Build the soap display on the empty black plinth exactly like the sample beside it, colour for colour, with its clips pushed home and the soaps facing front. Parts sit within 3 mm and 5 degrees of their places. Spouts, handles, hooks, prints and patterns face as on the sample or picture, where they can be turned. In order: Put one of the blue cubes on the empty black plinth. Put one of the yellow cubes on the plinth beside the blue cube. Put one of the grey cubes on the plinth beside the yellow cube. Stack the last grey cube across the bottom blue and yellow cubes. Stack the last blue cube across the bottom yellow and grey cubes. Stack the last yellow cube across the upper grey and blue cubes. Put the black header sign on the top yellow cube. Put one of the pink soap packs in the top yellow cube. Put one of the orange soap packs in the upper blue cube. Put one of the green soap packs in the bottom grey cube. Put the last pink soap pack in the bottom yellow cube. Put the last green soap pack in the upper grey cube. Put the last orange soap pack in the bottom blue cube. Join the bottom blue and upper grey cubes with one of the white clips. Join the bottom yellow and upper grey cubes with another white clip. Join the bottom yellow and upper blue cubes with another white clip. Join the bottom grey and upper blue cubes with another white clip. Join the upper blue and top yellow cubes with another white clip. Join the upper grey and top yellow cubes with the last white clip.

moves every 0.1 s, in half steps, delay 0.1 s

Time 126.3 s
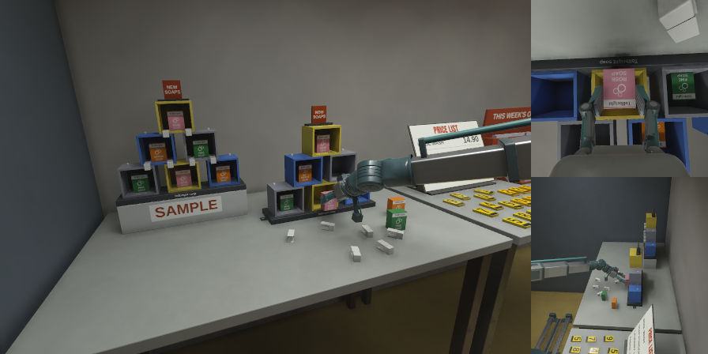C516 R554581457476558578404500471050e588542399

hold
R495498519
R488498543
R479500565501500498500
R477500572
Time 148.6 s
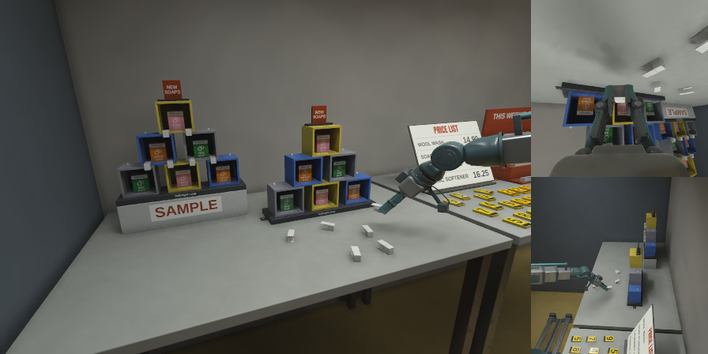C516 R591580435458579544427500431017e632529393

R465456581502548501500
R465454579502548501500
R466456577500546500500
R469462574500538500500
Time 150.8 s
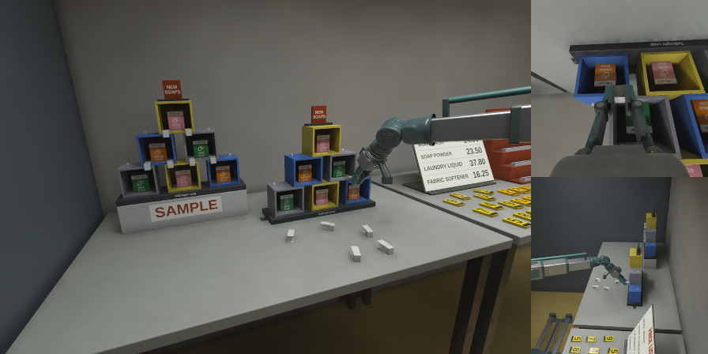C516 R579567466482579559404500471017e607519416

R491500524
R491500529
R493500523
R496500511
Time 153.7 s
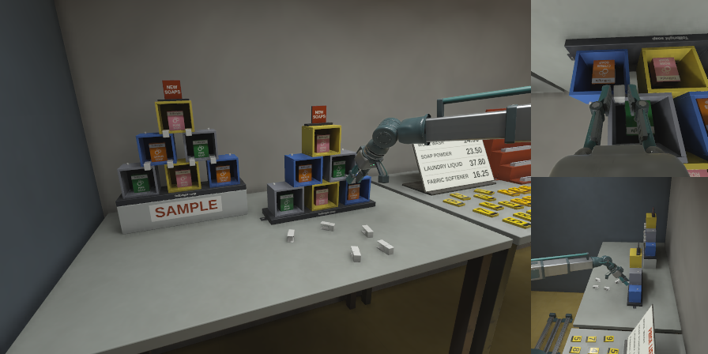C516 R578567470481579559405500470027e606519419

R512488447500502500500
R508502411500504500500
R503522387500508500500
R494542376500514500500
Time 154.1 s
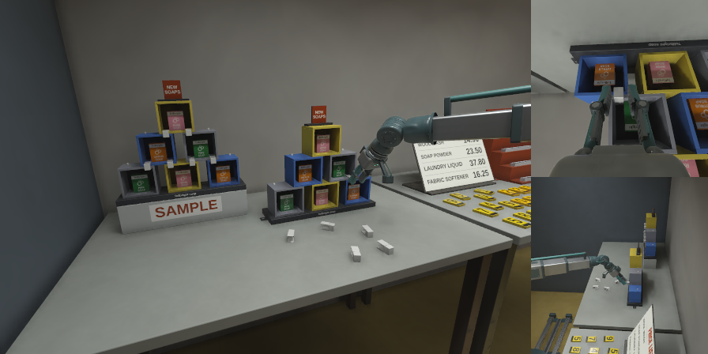C516 R579566463482579559404500471027e607518412

R490550370500518500500
R488552369500522500500
R488552369498522499506
R488554369498522499500
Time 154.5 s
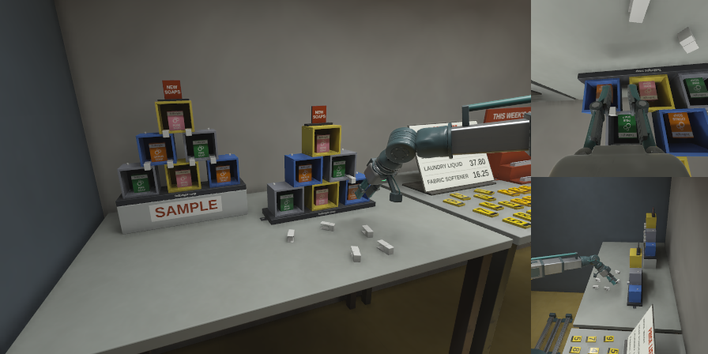C516 R578573442487578561402500480027e605524393

R489554374498518499500
R492556398500512500500
R493552429
R497538463
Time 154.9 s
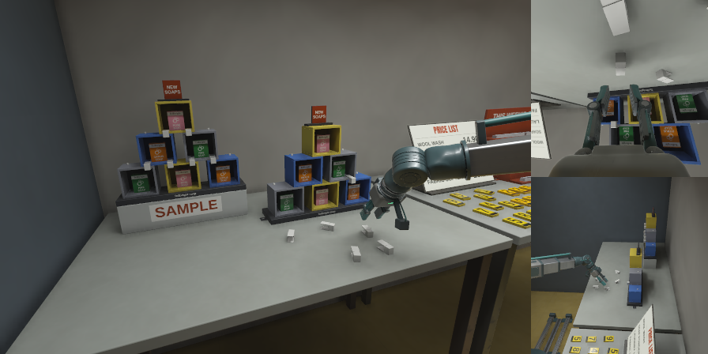C516 R576582421494578562400500490033e600532374

R498520482
hold
hold
hold
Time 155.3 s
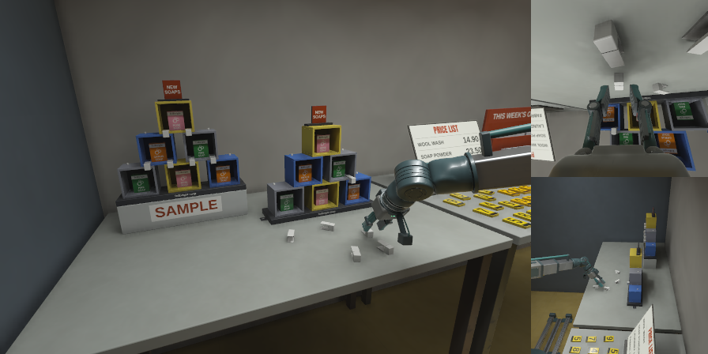C516 R575587416495578562400500491033e600536370

hold
R499516508500502500500
R499530515
R497542518
R498542516
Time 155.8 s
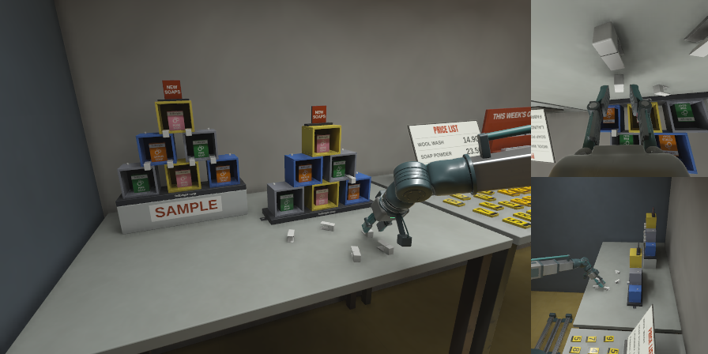C516 R575589417495579562400500492033e599538371

R500530511
hold
hold
R500500500498500499476
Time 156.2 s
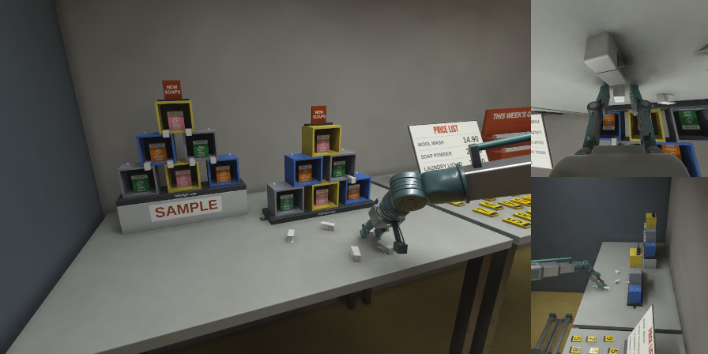C516 R575595419495579562400500492033e599542373

hold
hold
hold
hold
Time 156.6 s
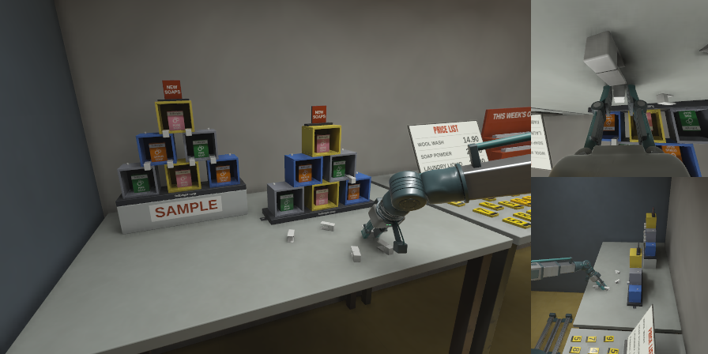C516 R575595419495579561400500492018e599542373

hold
hold
hold
R498474506
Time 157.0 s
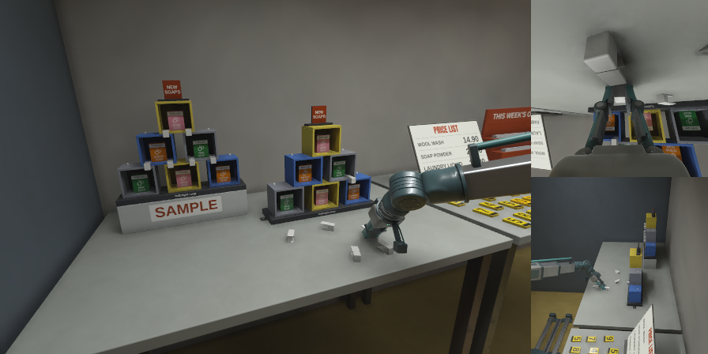C516 R575595419496579561400500492017e598542373

R494448517
R485430550500494500500
R476426581500488500500
R466424605502480501500
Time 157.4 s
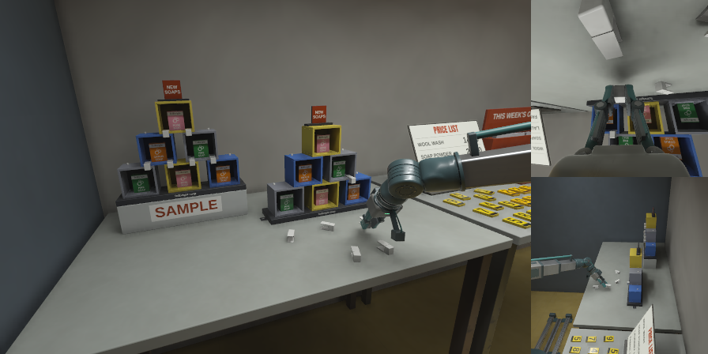C516 R574587424495579561400500491017e598537376

R463424614502474501500
R463422614502472501500
R465422613500474500500
R468438599500482500500
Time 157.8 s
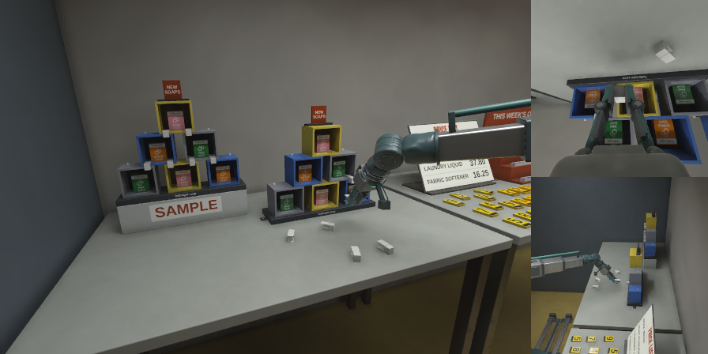C516 R568574442486579559403500477017e596526392

R474458584
R483478556
hold
hold
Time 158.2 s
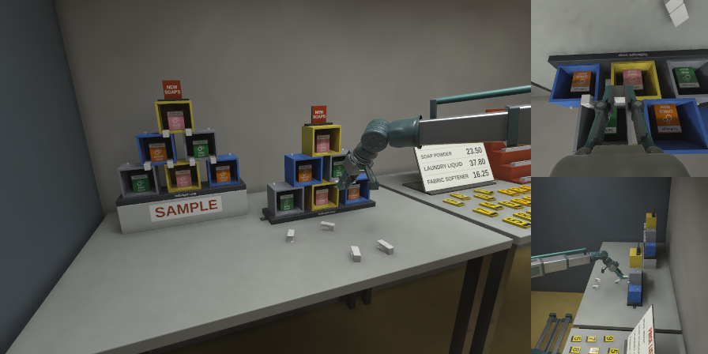C516 R564567455483579558404500471017e593519406

hold
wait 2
R496500509
R494500521502498501500
R491500529
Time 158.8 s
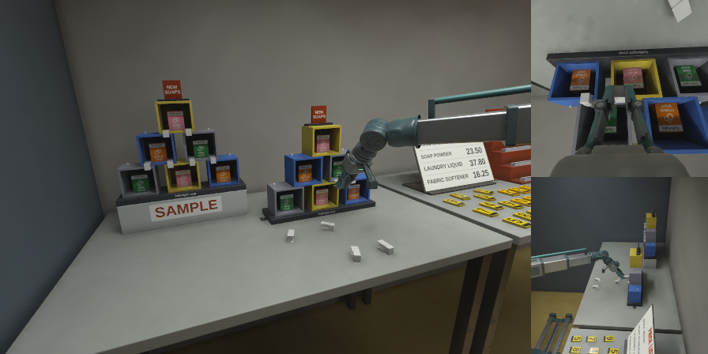C516 R563567456482579559404500471017e593519407

R491502529
R493500519
R495500513
hold
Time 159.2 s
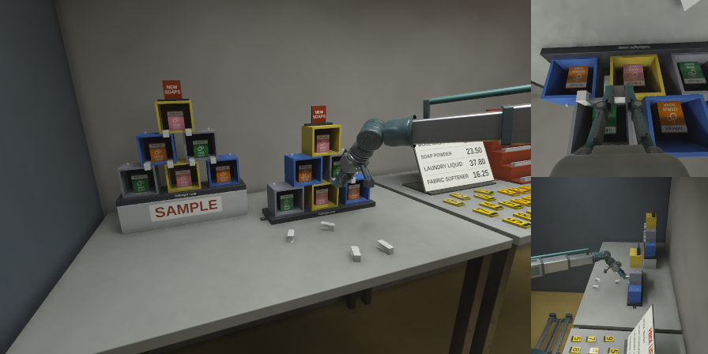C516 R562567460482579559404500470017e592519411

hold
hold
R506504511500472500500
R511504515500454500500
R504504512500478500500
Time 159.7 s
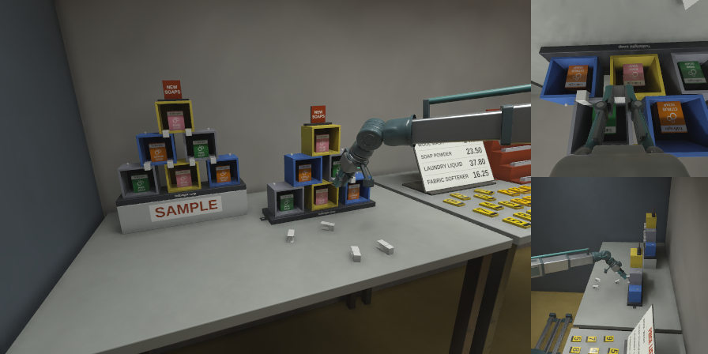C516 R563567460480579558405500468017e593519412

R489504506500524500500
R476504501499564497500
R472504500500570500500
R485502505500530500500
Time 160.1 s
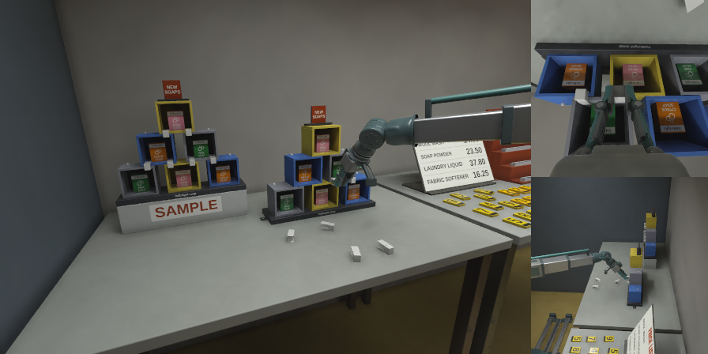C516 R562567461482579558405500469017e592519412

R503502508499478502500
R518502513499438502500
R522502515502430501500
R509502510503470499500
